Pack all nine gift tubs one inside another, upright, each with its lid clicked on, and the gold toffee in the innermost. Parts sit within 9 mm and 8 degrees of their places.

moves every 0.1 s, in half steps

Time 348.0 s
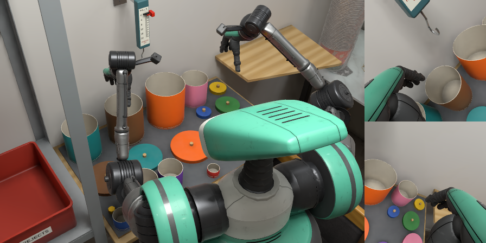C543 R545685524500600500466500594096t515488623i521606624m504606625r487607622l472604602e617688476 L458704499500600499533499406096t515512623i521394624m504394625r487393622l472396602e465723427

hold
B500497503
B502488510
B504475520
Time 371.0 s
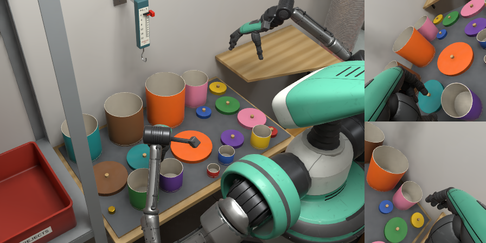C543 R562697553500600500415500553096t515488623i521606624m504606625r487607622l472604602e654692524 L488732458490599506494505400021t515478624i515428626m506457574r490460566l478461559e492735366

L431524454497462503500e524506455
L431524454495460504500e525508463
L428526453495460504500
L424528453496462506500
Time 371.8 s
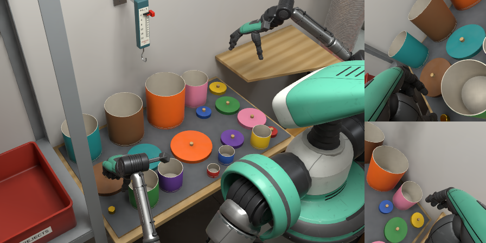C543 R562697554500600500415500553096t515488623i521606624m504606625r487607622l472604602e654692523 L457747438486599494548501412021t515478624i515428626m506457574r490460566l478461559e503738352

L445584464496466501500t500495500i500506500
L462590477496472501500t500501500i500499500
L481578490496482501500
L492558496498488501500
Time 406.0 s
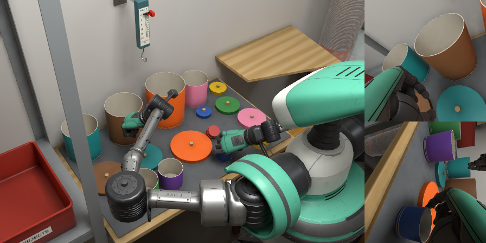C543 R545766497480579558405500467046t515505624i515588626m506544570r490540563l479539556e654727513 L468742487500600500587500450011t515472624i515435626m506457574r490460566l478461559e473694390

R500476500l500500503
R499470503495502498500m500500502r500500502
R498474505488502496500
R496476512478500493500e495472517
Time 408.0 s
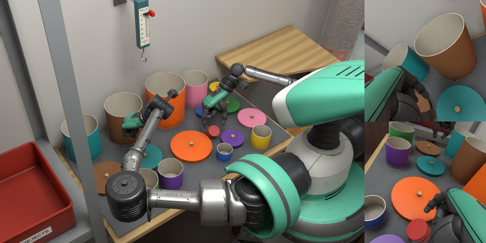C543 R537758523509594468405500470037t515511624i515582626m506544574r490540566l478539560e633719520 L468742487500600500587500450011t515472624i515435626m506457574r490460566l478461559e473694390

Rt500506500i500494500m500500499r500500499l501500499
Rt500499500i500499500m501500500r499500500l501500500
Rt499500500m500500501
Rt500499500m500500501
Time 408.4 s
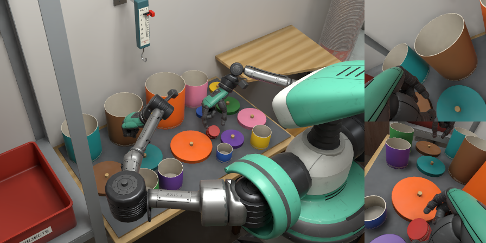C543 R537758523510594468405500470035t515512625i515580626m507544574r490540566l479539560e632719520 L468742487500600500587500450011t515472624i515435626m506457574r490460566l478461559e473694390

R500510500
R500522500500502500500i500501500
R499530498
R499528498
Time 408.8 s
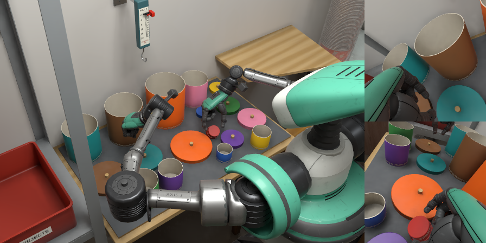C543 R537762523509594467404500471035t515513624i515581626m506544575r490540566l479539560e633721519 L468742487500600500587500450011t515472624i515435626m506457574r490460566l478461559e473694390

R499524498
R500520500e500500500
R500512500500500500500
hold
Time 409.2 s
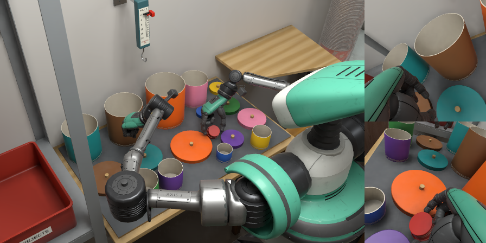C543 R536766523510594467404500471035t515513624i515581626m506544575r490540566l479539560e632721519 L468742487500600500587500450011t515472624i515435626m506457574r490460566l478461559e473694390

hold
Rt500502500i500498500
Rt500505500i500495500
hold
Rt500504500i500495500
Rt500504500i500495500
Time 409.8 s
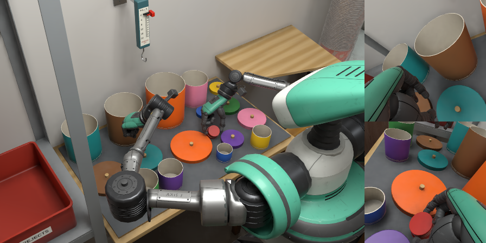C543 R536766523510594467404500471028t515517625i515576626m506544575r490540566l479539560e632722519 L468742487500600500587500450011t515472624i515435626m506457574r490460566l478461559e473694390

Rt500504500i500494500
Rt500501500i500497500m500500499
Rt500506499i500494499m500500498r500500499l500500499
Rt500510498i501490498m500500497r500500497l500500497
Rt500512498i501489498m500500497
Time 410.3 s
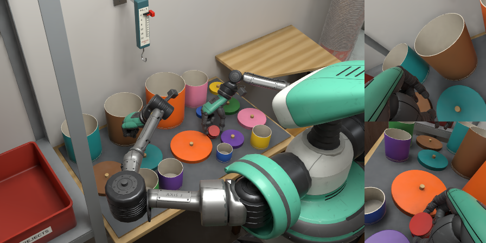C543 R536766523510594467404500471025t515518624i515574626m506544573r490540565l479539559e632722519 L468742487500600500587500450011t515472624i515435626m506457574r490460566l478461559e473694390

Rt501513498i502487498m500500497r500500497
R501500497507500502500m500500497r500500497l501501498
R502498493514500504500m500500497l501501498
R504498488522500507500i501488497m500500497r500500497l501501498
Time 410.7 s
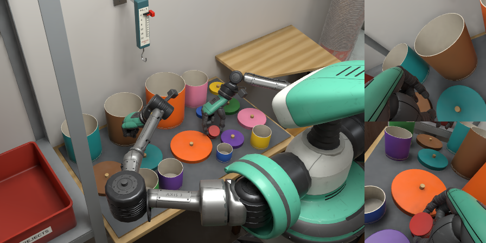C543 R536766522508596472404500471025t515519624i516573626m506544569r490540561l479540556e634721519 L468742487500600500587500450011t515472624i515435626m506457574r490460566l478461559e473694390

R505498485529500509500m500500497r500501497l500500498
R507498483534500511500
R507498483536500511500m500500497r500501497l500500498
R507500483536500511500
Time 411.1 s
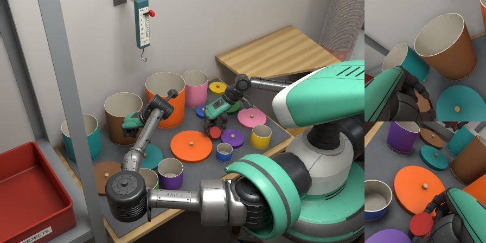C543 R537766520502600494404500471025t515519624i516573625m506544566r490541558l478540553e642720519 L468742487500600500587500450011t515472624i515435626m506457574r490460566l478461559e473694390

R504500482533500510500
R504500482524500508500m500501498r500501499l500501498
R503502484515500505500
R504504488
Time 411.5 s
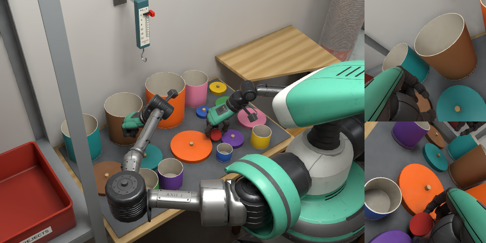C543 R538766517496599513404500471025t515519624i516573625m506545563r490542557l478541551e646720519 L468742487500600500587500450011t515472624i515435626m506457574r490460566l478461559e473694390

R504504488r500501499
R504506488
R503506490
R504506492
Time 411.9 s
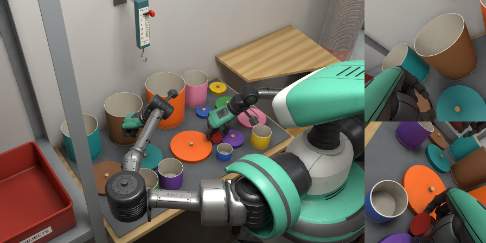C543 R539767515496599513404500471025t515519624i515573625m506545563r490543556l478541551e647720518 L468742487500600500587500450011t515472624i515435626m506457574r490460566l478461559e473694390

R502504495
hold
hold
Rt501511498i500491499
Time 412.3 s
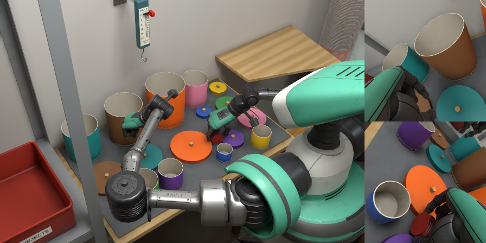C543 R539768514496599513404500471025t515519624i515573625m506545563r490543556l478541551e647720518 L468742487500600500587500450011t515472624i515435626m506457574r490460566l478461559e473694390

Rt500505500i500496500
Rt500499500i501500500
Ri501501500
Rt500498500i500501500
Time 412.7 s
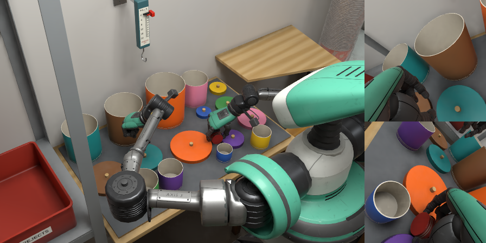C543 R539768514496599513404500471027t515517625i516574625m506545563r490543556l478541551e647720518 L468742487500600500587500450011t515472624i515435626m506457574r490460566l478461559e473694390

Rt500498500i500502500
Rt500496500i500505500m500500501
Rt500494500i500509500m500499505r500497503l500499501
Rt500496500i499510500m500500506r500498506l501498505
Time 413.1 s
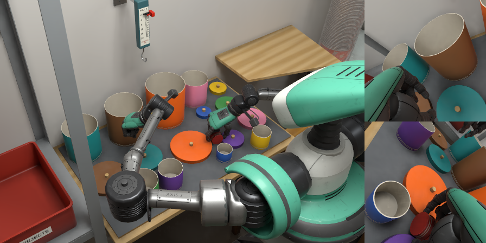C543 R539768514496599513404500471033t515513625i516578625m506544564r490542556l478541551e648720518 L468742487500600500587500450011t515472624i515435626m506457574r490460566l478461559e473694390

Ri499508500m500500506r500499505l501499504
Ri499505500m500500506r500500503l501499506
R499488498m500499505r500500502
R500474500i500501500r500500502l500499504
